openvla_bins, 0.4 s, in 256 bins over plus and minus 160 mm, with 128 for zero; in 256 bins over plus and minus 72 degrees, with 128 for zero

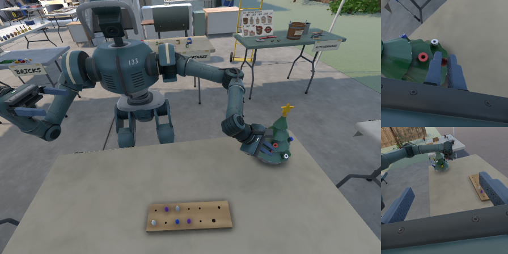R -436 -80 559, 100 8 5, -1 63 -77, 110. L 306 92 674, 79 47 40, -46 88 -13, 12. Base. Camera 659, -4 -75 -66

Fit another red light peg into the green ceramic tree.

128 128 128 128 128 128 255 147 107 131 128 129 129 0 128 128 128
